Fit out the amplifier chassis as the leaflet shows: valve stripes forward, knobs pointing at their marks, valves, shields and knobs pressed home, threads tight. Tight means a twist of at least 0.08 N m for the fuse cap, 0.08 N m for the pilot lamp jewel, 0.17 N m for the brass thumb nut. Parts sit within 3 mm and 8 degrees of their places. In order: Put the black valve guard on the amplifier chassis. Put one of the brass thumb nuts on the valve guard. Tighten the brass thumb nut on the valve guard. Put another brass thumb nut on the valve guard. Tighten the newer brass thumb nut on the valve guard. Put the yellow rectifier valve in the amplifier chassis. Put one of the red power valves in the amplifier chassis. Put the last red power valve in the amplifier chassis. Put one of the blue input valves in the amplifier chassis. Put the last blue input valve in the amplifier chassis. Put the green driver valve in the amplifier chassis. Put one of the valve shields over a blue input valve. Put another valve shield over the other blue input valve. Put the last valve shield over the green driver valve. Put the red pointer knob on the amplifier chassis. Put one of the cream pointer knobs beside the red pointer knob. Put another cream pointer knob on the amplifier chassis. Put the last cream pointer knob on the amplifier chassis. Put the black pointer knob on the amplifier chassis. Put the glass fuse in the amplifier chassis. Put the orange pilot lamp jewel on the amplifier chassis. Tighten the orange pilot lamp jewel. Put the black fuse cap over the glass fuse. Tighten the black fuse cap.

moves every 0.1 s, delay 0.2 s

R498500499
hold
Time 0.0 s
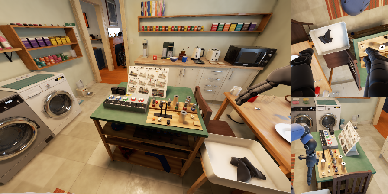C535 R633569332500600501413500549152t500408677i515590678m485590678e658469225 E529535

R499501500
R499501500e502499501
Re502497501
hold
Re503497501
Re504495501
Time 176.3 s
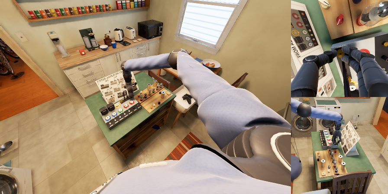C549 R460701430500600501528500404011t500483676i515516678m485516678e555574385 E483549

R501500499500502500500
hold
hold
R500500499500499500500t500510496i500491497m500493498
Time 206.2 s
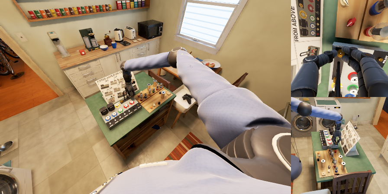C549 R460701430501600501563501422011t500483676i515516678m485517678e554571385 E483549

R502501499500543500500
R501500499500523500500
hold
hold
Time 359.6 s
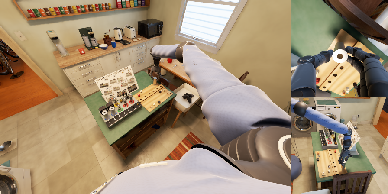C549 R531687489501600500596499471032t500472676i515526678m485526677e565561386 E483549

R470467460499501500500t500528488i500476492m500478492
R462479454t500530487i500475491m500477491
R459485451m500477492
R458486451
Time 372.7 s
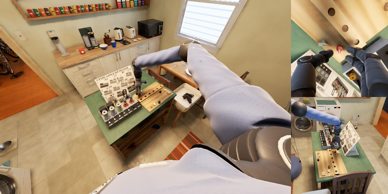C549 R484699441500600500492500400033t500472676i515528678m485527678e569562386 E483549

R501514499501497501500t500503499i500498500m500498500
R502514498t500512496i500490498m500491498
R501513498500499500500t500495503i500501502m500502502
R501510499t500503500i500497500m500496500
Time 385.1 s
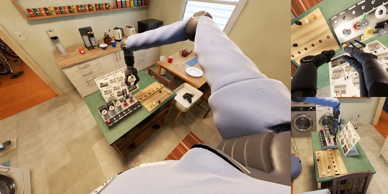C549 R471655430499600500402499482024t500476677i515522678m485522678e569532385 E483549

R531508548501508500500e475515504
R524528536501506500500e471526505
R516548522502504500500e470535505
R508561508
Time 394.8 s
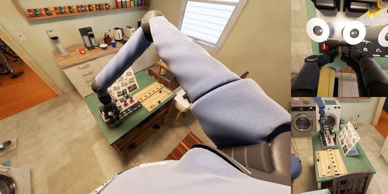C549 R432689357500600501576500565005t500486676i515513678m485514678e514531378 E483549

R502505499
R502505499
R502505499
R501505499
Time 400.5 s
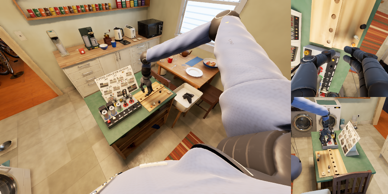C549 R504673417500600500577500437023t500476677i515522678m485522678e594531381 E483549

R551499539501527499500e510510498
R551499539501527499500e505507499
R550499539501527500500
R551499540500527500500
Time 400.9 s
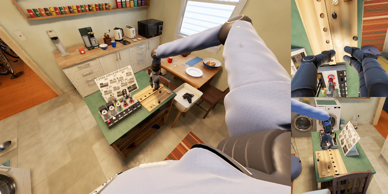C549 R525672434500600500547500412023t500476677i515522678m485522678e607535377 E483549

R551500539500527499500
R550502539501526499500
R545510535501524499500e485517508
R540524530501521500500e480524510
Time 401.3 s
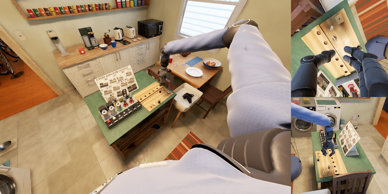C549 R546671451500600500509500400023t500476677i515522678m485522678e614538375 E483549

R529537521501515500500
R516543511501508499500
R505539503
R501534498
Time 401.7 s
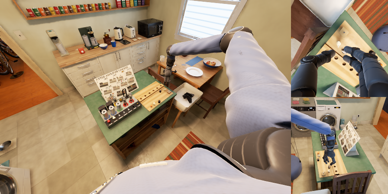C549 R560681463499600500481500402023t500476677i515522678m485522678e614545375 E483549

R500524498
R501516498
R501509499
hold
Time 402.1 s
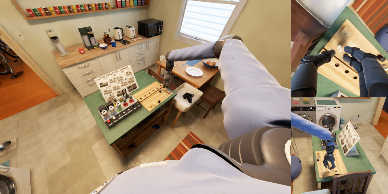C549 R561693463501600500481500402023t500476677i515522678m485522678e611553377 E483549

hold
hold
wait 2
R501501498
hold
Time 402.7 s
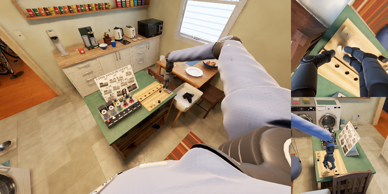C549 R560695463500600501481501402023t500476677i515522678m485522678e611555377 E483549

hold
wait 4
R502505499
R502510499500501501500e478511508
R502516498
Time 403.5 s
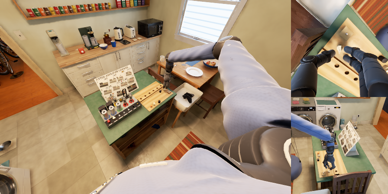C549 R560695463500600501481501402023t500476677i515522678m485522678e611555377 E483549

R501520499
R501522498
R501516499
R502511498
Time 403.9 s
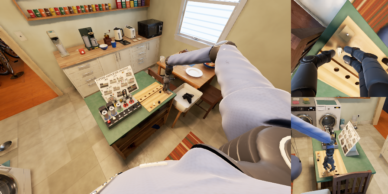C549 R560703463500600500480500402023t500476677i515522678m485522678e609560377 E483549

R502507498
R502503499
hold
R501501499
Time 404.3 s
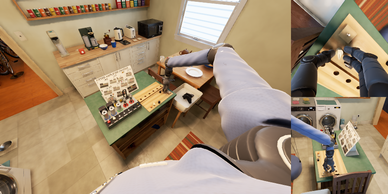C549 R561708463500600500480500402023t500476677i515522678m485522678e608563377 E483549

hold
Rt500505500i500496500m500496500
Rt500506500i500495500m500495500
Rt500506500i500495500m500495500
Rt500506500i500495500m500495500
Rt500506500i500495500m500495500
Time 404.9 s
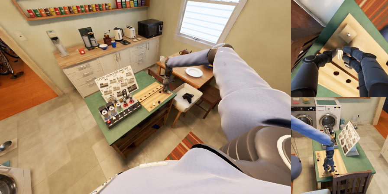C549 R560708463500600500480500402015t500481677i515519678m485519678e608563377 E483549

Rt500501500i500498500m500495500
Rt500505498i500496499m500497499
Rt500506497i500496498m500497498
R502500499t500508497i500494498m500496498
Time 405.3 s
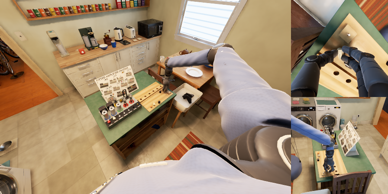C549 R560708463500600501480500402009t500484678i515516679m485515679e608563378 E483549

R502495499t500508497
R501487498t500508497i500494498m500495498
R496473495500501500500t500509497i500493498m500494498
R490463490500502500500
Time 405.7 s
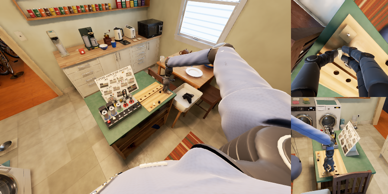C549 R560706463500600501480500402007t500485677i515515678m485515678e608563377 E483549

R476466478499504500500t500510496i500492497m500493498e489484506
R463473467499506500500e487488506
R454482462499507499500t500511495i500491496m500491497
R451488459499508500500
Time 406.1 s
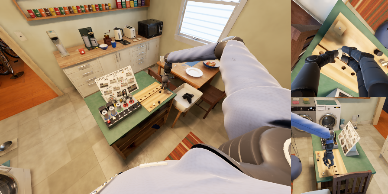C549 R553693456499600501476501403006t500486677i515515678m485515678e613555376 E483549

R450491458499508500500t500513494i500490496m500490496e475502511
R452491458499508500500
R451490459499508500500t500514494i500489496m500489496
R452491459499508500500
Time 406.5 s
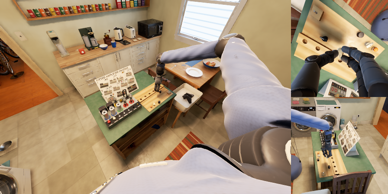C549 R532687440500600501465501406006t500486677i515515678m485514678e612552376 E483549

R451491459499508501500t500515493i500487495m500488495e464500513
R451491458499508501500
R451490459499508500500t500517493i500486495m500487495
R451490459499507500500
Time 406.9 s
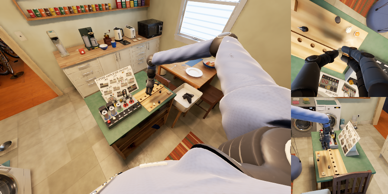C549 R511683423500600501454501411006t500486676i515515678m485514678e605551379 E483549

R452490459500507500500t500518492i500485494m500486494e455504513
R452491459500508501500
R452491459499508500500t500519490i500484493m500484493
R451490458499508500500
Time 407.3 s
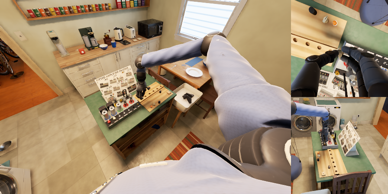C549 R490678406500600502444501417005t500487677i515515678m485514678e593551383 E483549

R451490458500507500500t500520490i500483493m500483493e443501509
R451490459500507501500
R451489459499508501500t500521489i500482492m500482492
R453491459499508500500
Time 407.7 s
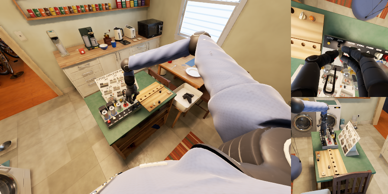C549 R469674389500600502435501424005t500487676i515515678m485514678e576552386 E483549

R454496460500507500500t500523489i500481492m500481492
R456505462500507500500e434489498
R468520472500506500500
R480531483
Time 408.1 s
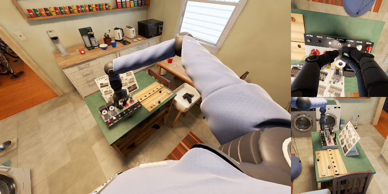C549 R449671372500600501427501432005t500487676i515515678m485514678e556553387 E483549

R494536492499501501500
R500529498e488520498
R504521500e489514498
R502512499
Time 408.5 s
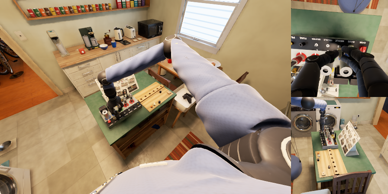C549 R442683366500600501424501435005t500487676i515515678m485514678e542556386 E483549

R501505499
hold
hold
hold
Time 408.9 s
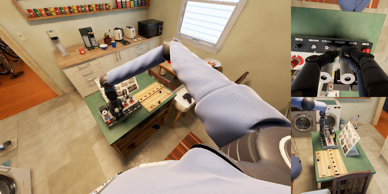C549 R442688366500600501424500435005t500487676i515515678m485514678e541559386 E483549

hold
R501500499
hold
hold
hold
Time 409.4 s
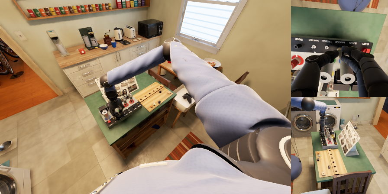C549 R442688366500600501424500435005t500487676i515515678m485514678e542559386 E483549

hold
R502501499501501500500
R502503500501502500500
R502504499500503500500
R502505499500504500500
R502505500501504500500
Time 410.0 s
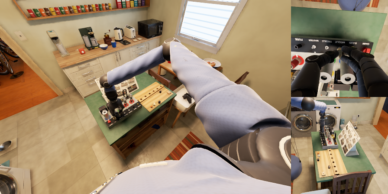C549 R442688366500600502423501436005t500487676i515515678m485514678e541560386 E483549

R502504500501503501500
R502504499500502501500
R502504499500501500500
R501505499
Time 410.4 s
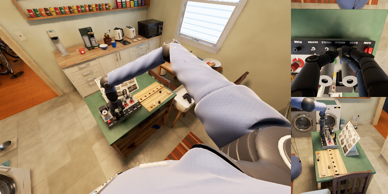C549 R442690366500600502420501440005t500487676i515515678m485514678e542561386 E483549

R501505500
R501505500
R502505499
R502505499
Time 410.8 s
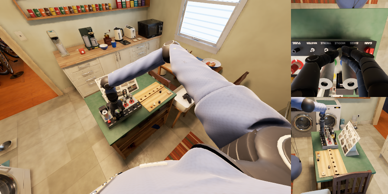C549 R442692366500600502420501441005t500487676i515515678m485514678e541563386 E483549

R502506499
R501504499
hold
hold
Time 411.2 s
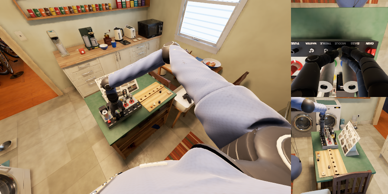C549 R442694366500600502420501440005t500487676i515515678m485514678e541564385 E483549

hold
R502504499
R502507499t500522489i500480491m500480491
R501508499
R502510499
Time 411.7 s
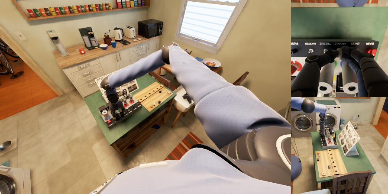C549 R442695366500600502420501440005t500487676i515515678m485514678e541565385 E483549

R502511499
Rt500523488i500481492m500482492
R502511499
R502510499
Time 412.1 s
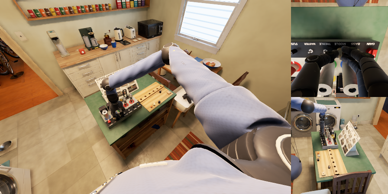C549 R442695367499600502420501441005t500487676i515514678m485514678e541566386 E483549

R502507499
R501504499
R501502499
R501500499
hold
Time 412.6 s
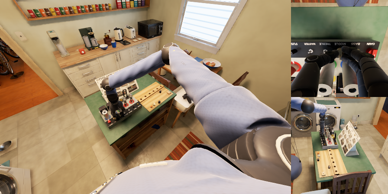C549 R442695367500600502420501441005t500487676i515514678m485514678e541566386 E483549

R502500499
hold
R501500499
Rt500517492i500486494m500486494
Rt500506497i500495498m500495498
